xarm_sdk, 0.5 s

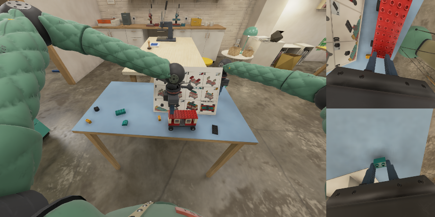R 891 -334 33, -24 2 -97, -10 -100 0, 30. L 574 6 124, 0 0 -100, -99 -12 0, 23. Base. Head 6 43. Camera 147 5 541, 72 8 -69, 11 -99 0
right.set_servo_cartesian([890.9, -333.6, 32.5, -179.9, 13.8, -5.4])
right.set_gripper_position(235)
left.set_servo_cartesian([573.8, 5.5, 124.2, 179.9, 0.0, -83.3])
left.set_gripper_position(179)
base.move(0.0, 0.0, 0.0)
head.move(6.1, 43.1)

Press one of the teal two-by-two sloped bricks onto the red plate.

right.set_servo_cartesian([924.5, -358.3, 118.3, -180.3, 13.7, -7.6])
right.set_gripper_position(154)
left.set_servo_cartesian([594.8, 125.2, 129.8, 179.8, -0.1, -76.2])
left.set_gripper_position(348)
